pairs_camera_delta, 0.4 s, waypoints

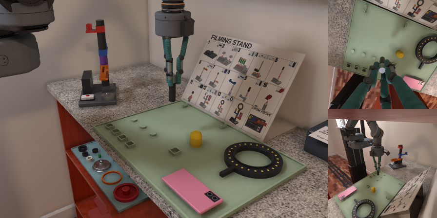R 26 -88 904, 1 91 43, 99 -6 11, 19. Camera 1386, -1 -90 -43

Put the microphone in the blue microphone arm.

position x=-44 y=-105 z=+119 rotation rx=+0.1 ry=-5.0 rz=-2.4 grip=-6
